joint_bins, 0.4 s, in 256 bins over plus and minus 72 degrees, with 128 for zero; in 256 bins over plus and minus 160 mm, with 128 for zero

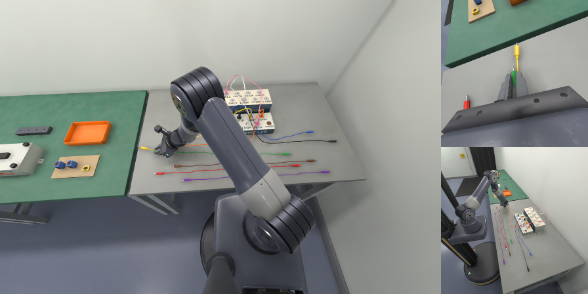R joints -43 64 87 103 35 38, 390 478 18, -1 75 -66, 100 2 1, 11. Torso joints 531. Base. Camera 7 156 740, 50 1 -87, 3 -100 0

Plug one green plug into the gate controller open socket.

130 123 128 119 128 138 1 128 128 128 128
